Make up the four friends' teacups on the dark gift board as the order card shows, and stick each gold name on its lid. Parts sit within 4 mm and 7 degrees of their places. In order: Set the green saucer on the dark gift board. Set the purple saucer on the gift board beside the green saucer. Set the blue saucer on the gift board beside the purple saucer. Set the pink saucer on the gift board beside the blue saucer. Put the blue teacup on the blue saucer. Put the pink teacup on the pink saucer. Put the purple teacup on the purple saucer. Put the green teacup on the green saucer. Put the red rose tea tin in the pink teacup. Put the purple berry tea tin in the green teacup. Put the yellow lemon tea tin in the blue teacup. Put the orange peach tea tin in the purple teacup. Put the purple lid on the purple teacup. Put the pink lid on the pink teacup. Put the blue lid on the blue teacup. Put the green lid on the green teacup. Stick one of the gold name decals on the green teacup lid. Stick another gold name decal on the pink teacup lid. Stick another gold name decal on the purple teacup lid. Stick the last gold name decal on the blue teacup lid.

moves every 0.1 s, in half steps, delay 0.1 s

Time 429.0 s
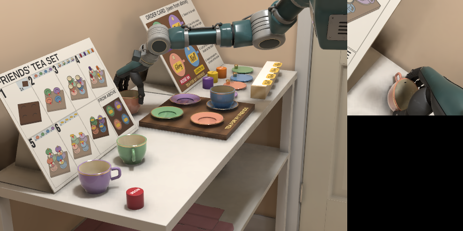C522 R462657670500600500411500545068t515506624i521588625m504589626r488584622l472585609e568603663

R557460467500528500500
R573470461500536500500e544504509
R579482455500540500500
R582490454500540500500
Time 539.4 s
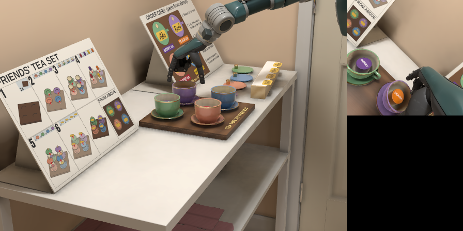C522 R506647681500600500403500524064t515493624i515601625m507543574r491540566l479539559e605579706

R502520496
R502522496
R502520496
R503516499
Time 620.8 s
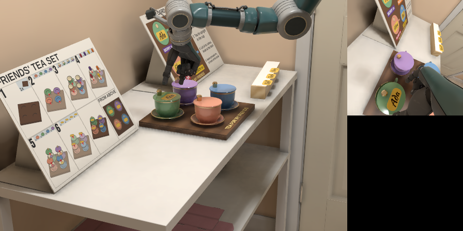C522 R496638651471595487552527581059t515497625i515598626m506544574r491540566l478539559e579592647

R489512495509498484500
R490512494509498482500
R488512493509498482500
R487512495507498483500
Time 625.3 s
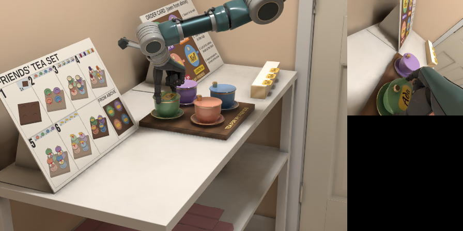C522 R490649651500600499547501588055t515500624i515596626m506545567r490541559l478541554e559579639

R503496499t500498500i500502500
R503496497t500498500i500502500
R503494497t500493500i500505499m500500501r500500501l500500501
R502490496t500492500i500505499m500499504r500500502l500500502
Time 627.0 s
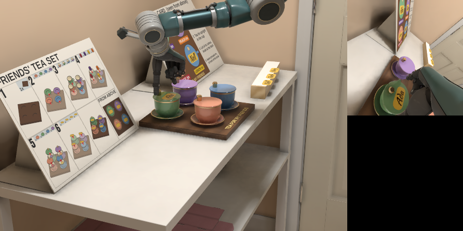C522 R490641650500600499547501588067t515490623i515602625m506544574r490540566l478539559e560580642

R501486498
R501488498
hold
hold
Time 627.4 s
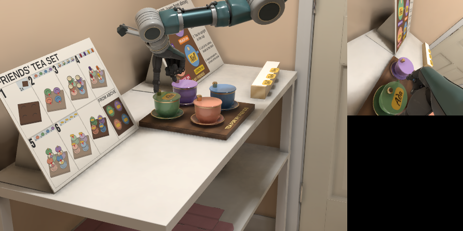C522 R490639650500600499547501588067t515490623i515602625m506544574r490540566l478539559e560580642

hold
hold
hold
R503498499
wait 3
B500500499
B496503489
B489508472
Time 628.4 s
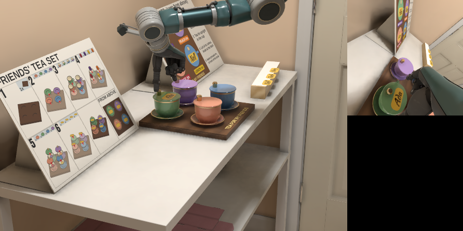C522 R491639651500600499548501588067t515490623i515602625m506544574r490540566l478539560e561580642

B482514453
R506496496502500501500 B479517445
B481515449
B486511464
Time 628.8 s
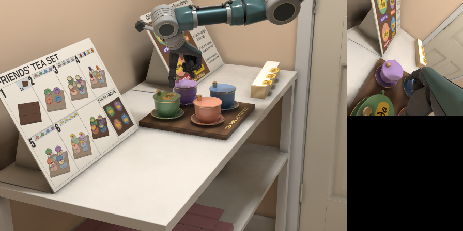C522 R508639660500600500559500581067t515490623i515602625m506544574r490540566l478539560e575580642

B494505484
hold
hold
hold
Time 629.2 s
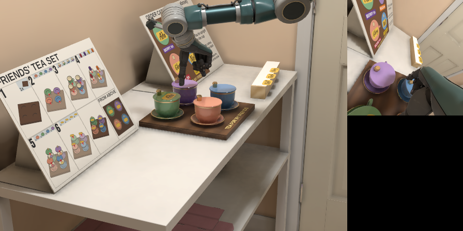C522 R510639662500600500561500579067t515490623i515602625m506544574r490540566l478539560e577579642

hold
hold
hold
hold
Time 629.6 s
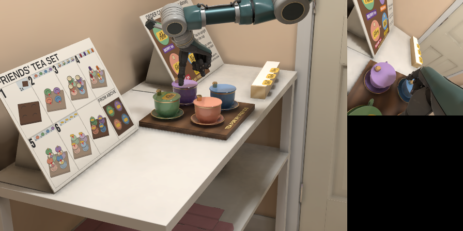C522 R510639662500600500561500579067t515490623i515602625m506544574r490540566l478539560e578580642

hold
hold
Re498504488
Re499508476
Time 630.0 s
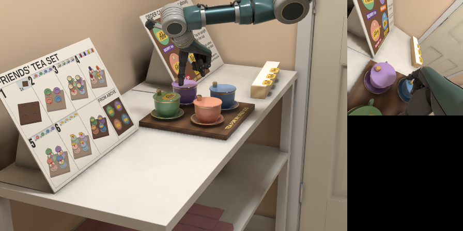C522 R510639662500600500561500579067t515490623i515602625m506544574r490540566l478539560e578580642

Re500510470
hold
R503500497
hold
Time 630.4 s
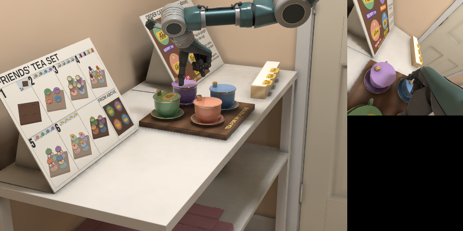C522 R510639662500600500561500579067t515490623i515602625m506544574r490540566l478539560e578582638

hold
hold
R508498506499500502500t500504501i500499500
R521496517498500504500t500511501i500493500
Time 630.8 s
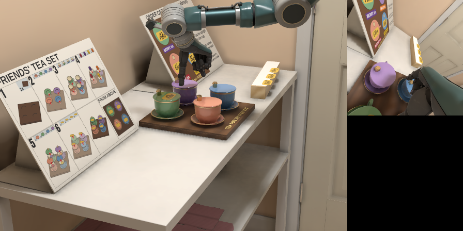C522 R511639662500600500561500579066t515491624i515601625m506544574r490540566l478539560e579582638

R541494537495498507500t500515501i500490500
R560494555492498508500t500512500i500492499
R575496570489498511500t500510500i500491500
R582498579488498512500t500512500i500488500
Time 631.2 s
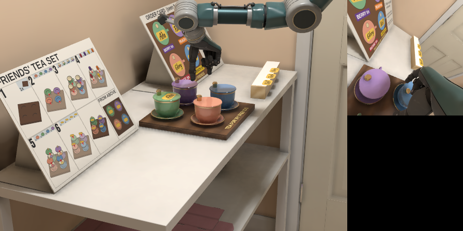C522 R523638674493600494560509579042t515508625i515587626m506544574r490540566l478539560e592588646

R586502581488496514500t500512500i500488500
R585506583490496513500t500510500i500489500
R587510582490496513500t500509500i500488500
R586512581488496512500t500508500i500488500
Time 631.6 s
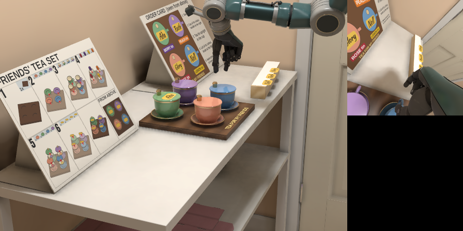C522 R538640689485598487557520580023t515520625i515573626m506544574r490540566l478539560e612592656

R586514581488498512500t500509500i499494500
R585516583490498513500t500504500i499495500
R585516583489498515500i500498500e583484534
R586516581488496514500t500504499i501493499m500500499r500500499l501500499
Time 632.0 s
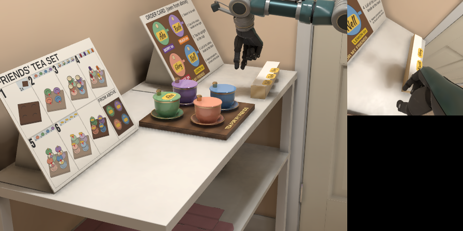C522 R554643706476595478553532579012t515527625i515566626m506544574r490540566l478539560e630591662

R585514583488496512500t500502500i500499500m500500501r499500500l501500500
R586516581490496513500m500500501r499500500
R585514583490498513500r500500501
R586516581488498512500
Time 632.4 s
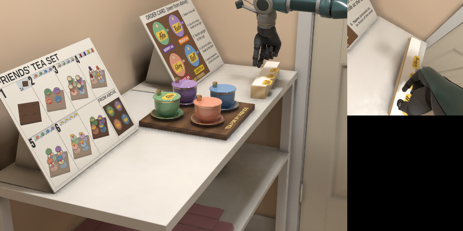C522 R571646722468590470547543577010t515529625i515564626m506543575r490540566l479539559e642586667

R586516581488498512500
R585516578490496513500
R576514573490496513500r500500499
R567512562491498511500
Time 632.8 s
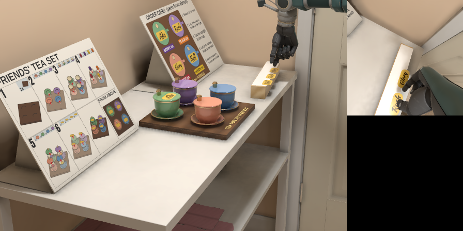C522 R587650739461584462541553574010t515529625i515564626m506544575r490540566l479539560e647581673

R549508544494500508500
R531502526
R513500510499500502500
hold
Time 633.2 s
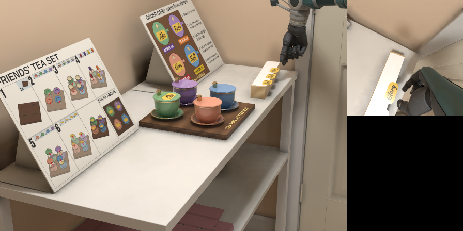C522 R594651746458581459539557573010t515529625i515564626m506544575r490540566l479539559e646578676

R502498496
hold
R502498496
R501506498
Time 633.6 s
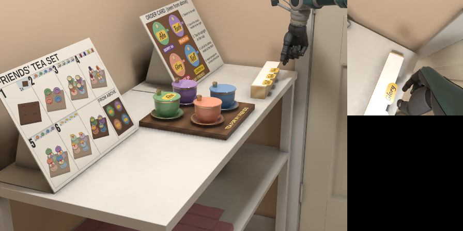C522 R594651746458581459539557572010t515529625i515564626m506544575r490540566l479539559e646578676

R499518497500498500500
R494530498
R487538499
R482532501501498498500
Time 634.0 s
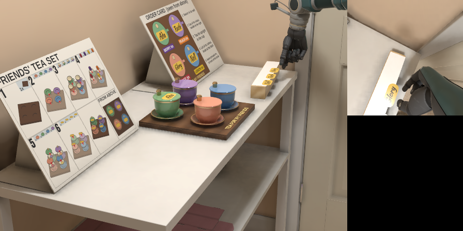C522 R593657746458581458538557573010t515529625i515564626m506544575r490540566l479539559e642579676

R480514502
R483496499t500506500i501494500
R492488494
R500486494t500506500i501493500
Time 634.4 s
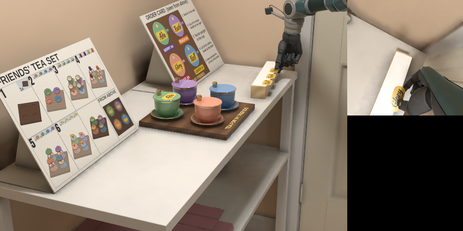C522 R589658747459581458538557573004t515533625i516561626m506544575r490540566l479539559e638579677

R502488496t500506500i501493500
R503492499t500506499i500498499
R504496500t500506500i500499499
R504498500t500502500i500495499
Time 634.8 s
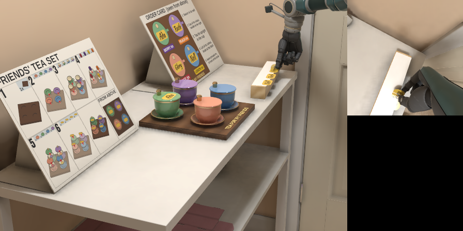C522 R590657747459581458538557573000t515540624i516557626m506544575r490540566l479539559e639579677

R504500500t500504498i501491498m500500498r500500499l500500499
R504500502t500504498m500500497r500500497l500500497
Rt500505498i501493498m500500497
Rt501506498m500500497r500500497l501500497
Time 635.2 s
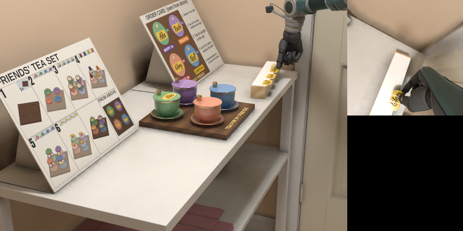C522 R590657748459581458538557573000t515540624i517552625m506544572r490540563l479539557e638578678

Rm500500497r500500497l501501498
Rm500500497
Rm500500497r500501498l500501498
Rm500500497
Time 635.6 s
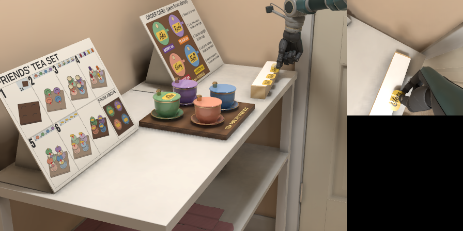C522 R590657748459581458538557573000t515540624i517552625m506544568r490540561l479540555e638578678

R500496496r500501498l500501499
hold
hold
hold
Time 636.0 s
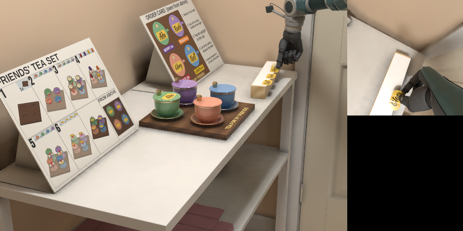C522 R590657747459581458538557573000t515540624i517552625m506544566r490541559l479541553e638578677

R500490494
R499482491
R498474488
R499470487t501504499i501496499
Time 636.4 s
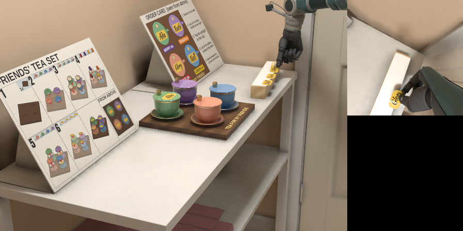C522 R590654746459581458538557573000t515541624i517552625m506544566r490541559l479541553e641579677

R497464486t500501500i500499500e525494502
R498460484t500499500i500501500e527492503
R490462476502500501500t500499500
R481470462t500498500i500502500
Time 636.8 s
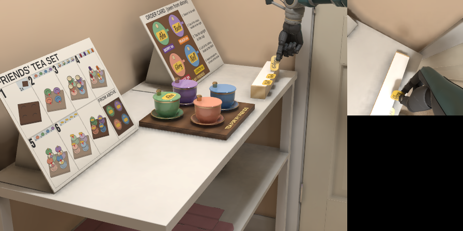C522 R589647744459581459538556573000t515539624i517553626m506544566r490541559l479541553e646578676

R465478438503502499500t500497500i499503500
R454482418504502500500t500494500i499508500m500500501r500500501l500500501
R444484401505502498500t500493500i498511499m500500504r500500503
R441484396505502498500i499511499m500500505r500500504l500500503
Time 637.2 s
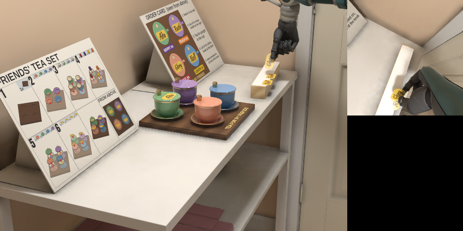C522 R580644729459583462539554574003t515534624i516560625m506544568r490541560l478541554e651583670

R441484398505502498500i499509499m500500505l500500503
R441486398504502500500i499505500m500499503
R441484398504502500500t500499500m500500502r500500502l500500502
R441484396505502498500i500500501m500500502
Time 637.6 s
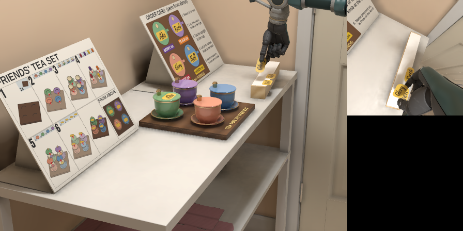C522 R568641709459585466541551576010t515531624i515568625m507543573r490541564l478541557e649589662

R441484396505502498500i500498501r500500502l500499501e474522470
R440486395505502498500r500499501e467522471
R441486398505502498500i500496500r500499501
R441486398505502498500l501499501
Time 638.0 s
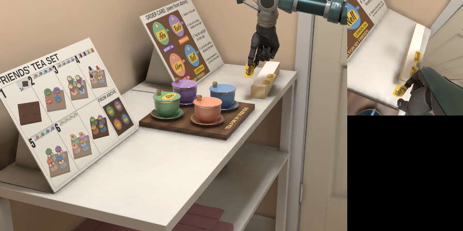C522 R556638689460587470544547577009t515531624i515566626m507543574r490540565l478540558e643594655

R441486398505502498500i500497500
R440486395505502498500i500497500
R440486395504502500500e444518462
R441488396504502500500e443514461
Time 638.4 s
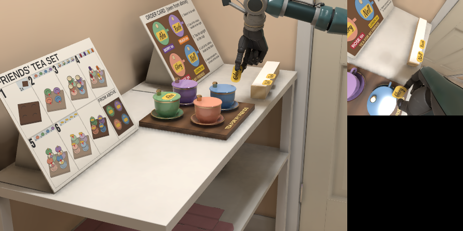C522 R544635668461588474545543578008t515530624i515563626m507543574r490540566l479539559e632598646

R441490398505504498500e438512457
R439490397e434504466
R440490395505502498500e432494491
R442490400505502498500e431486510
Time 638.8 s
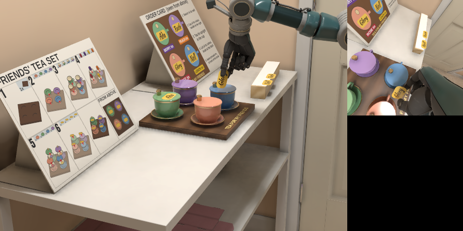C522 R532633648462590478548540578007t515530624i515562626m507543574r490540566l479539559e619599640

R452496413505502498500i500501500e435486506
R461502432e451492488
R479514457e473498482
R490520476500500500500
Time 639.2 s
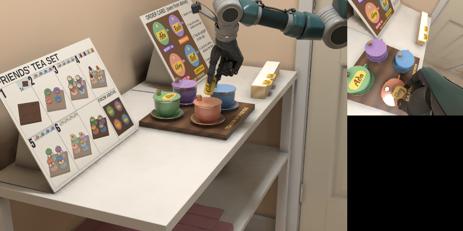C522 R523634634462591480549537579008t515530624i515563626m507543574r490540566l479539559e609598639

R499516491
hold
hold
hold
R499502497500496500500
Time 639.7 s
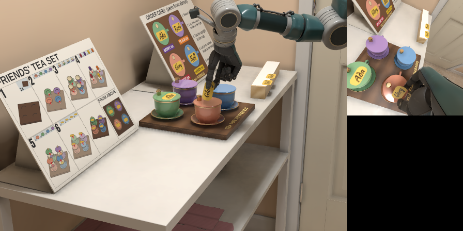C522 R523636633463591481549537579008t515530624i515563626m507543574r490540566l479539559e609598638

R499508497501494498500
R501512503506492496500i499501499
R503516503511494494500
R503516503519496491500
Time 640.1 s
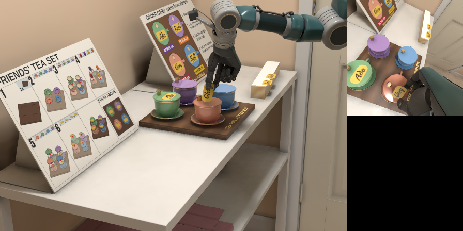C522 R523638634465592481546534582008t515530624i515563625m507543575r490540566l479539559e608597639

R502516501524498488500
R501514498530498486500
R502512496531498487500i499500501
R502508496533498488500
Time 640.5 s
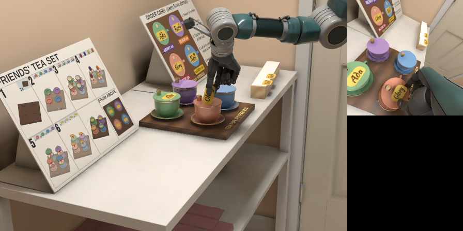C522 R524641635473596497547516587008t515530624i515564625m507543575r490540566l479539559e603596637

R502508496529496488500
R500506496521496491500i500499500
R500506496513498495500
hold
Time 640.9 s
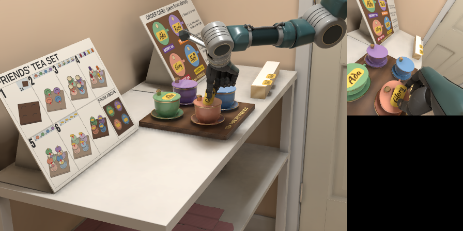C522 R524643635480597513545497589008t515530624i515564626m507543574r490540566l479539559e599595634

hold
hold
hold
hold
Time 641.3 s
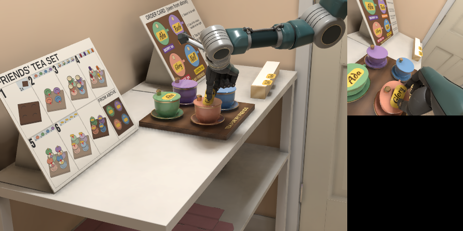C522 R524643635480597515545495589008t515530624i515563626m507543574r490540566l479539559e599595634

R503500499
hold
hold
hold
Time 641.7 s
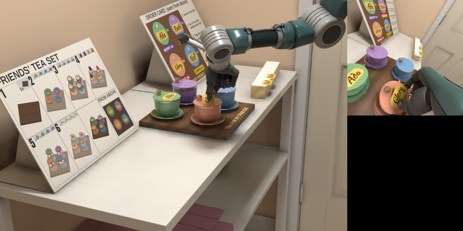C522 R524643635480597515545496589008t515530624i515563626m507543574r490540566l479539559e599595634

R503504499500498500500
R504506500501496498500i500499499e502498512
R506508500506492496500
R504508502510492496500
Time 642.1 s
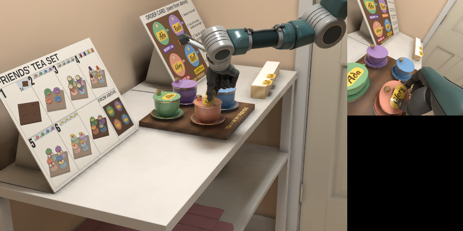C522 R524644636481597515544495590007t515530624i515562625m507543574r490540566l479539559e600595636

R503510499513494495500
R501506498510496496500
R502502496507498499500i499501501
Rt500503499i500499500m500500499
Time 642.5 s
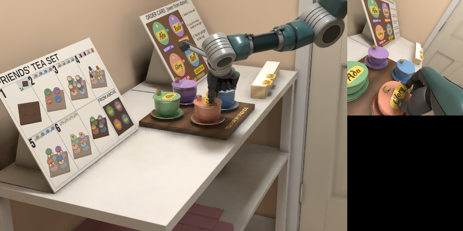C522 R525646636483596521540487591007t515531624i515562625m507543574r490540566l479539559e599595635

Rt501506499i501497499m500500497r500500498l500500498
Rt501504499r500500497
Rt500497501i500502501m500500501r500500501l500500501
Ri499504502
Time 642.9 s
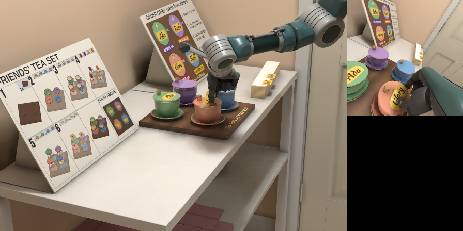C522 R525646636483596522540486591002t516535623i516560624m507543572r491540564l479539558e599595635

Ri498505501
R501502498i499502500
R501504498
R501504498t500498500
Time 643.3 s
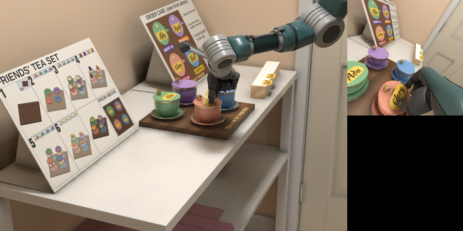C522 R525646636483596522540486591007t515532624i515564625m507544574r490540566l479539560e599595635

Rt500496500i500502500
R504504502t500495500
R505502504t499494501i499503500
R505502509t499491501i499505500
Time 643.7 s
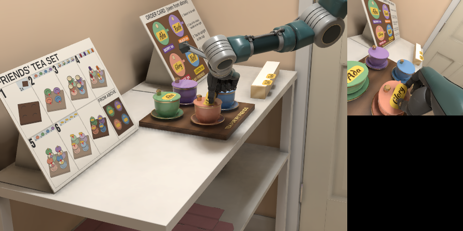C522 R525646636482596522540487591008t516531623i515564625m507544574r490540566l479539560e599595635

R507502509i500504500
R507504509t499490501i500504500
R506504507501500498500i500501500
R506504507t499491500i500504500
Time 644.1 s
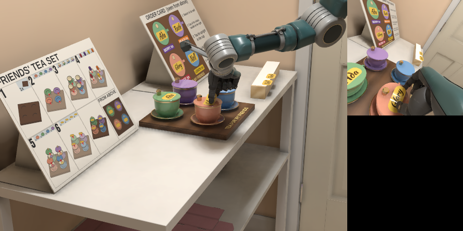C522 R526646639482596522540487591019t515523624i515570625m507544574r490540566l479539560e600595637

R506506507t499494500i500502500
R505504504t499493500i500503500
R504504502
R504504502t499497500
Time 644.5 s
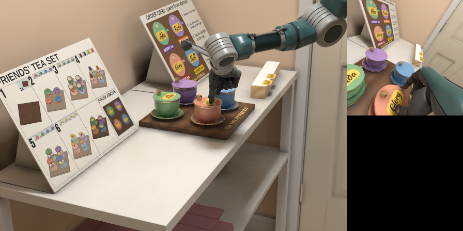C522 R526646640483596522540487591026t515517624i515572625m507544574r490540566l479539560e601595638

Rt499498500
Rt499500500
Rt499501500
Rt499502501
Rt499503501
hold
R503502499t499503500
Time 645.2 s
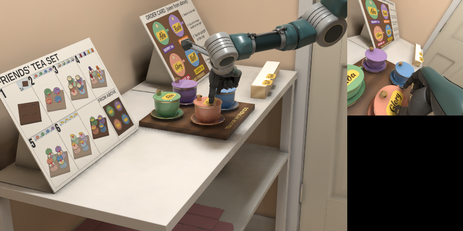C522 R526645640483596522540487591027t515517625i515573625m507544574r490540566l479539560e601595638

R501496498t499504500
R499488497500500500500t499504499
R493484491494502504500
R487486484488504508500
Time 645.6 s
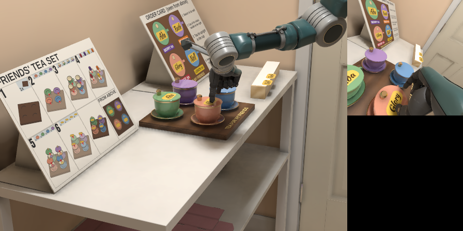C522 R526644640483596521540487591023t514521625i515573625m507544574r490540566l479539560e601595638

R479490476480506511500t501499500
R477492473478506512500
R478496474478508512500
R482502475483506510500
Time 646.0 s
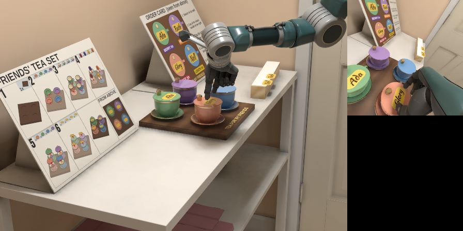C522 R522642635476597509544503590023t515520624i515573625m507544574r490540566l479539560e600596635

R488512478489504506500
R492520484
R498520490
R500516496
